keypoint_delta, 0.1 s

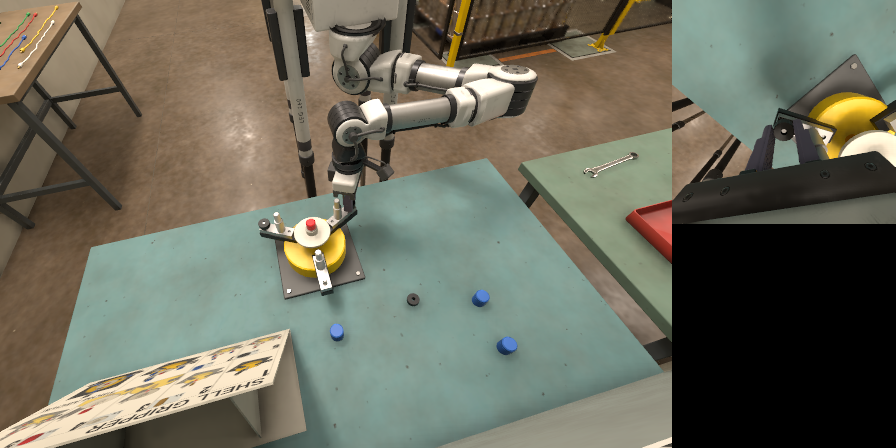R 6 572 485, 1 100 0, -25 0 -97, 27. Base. Camera 679, -4 81 59, 100 5 0

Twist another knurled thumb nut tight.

R500500500502500471497500533 B500500500
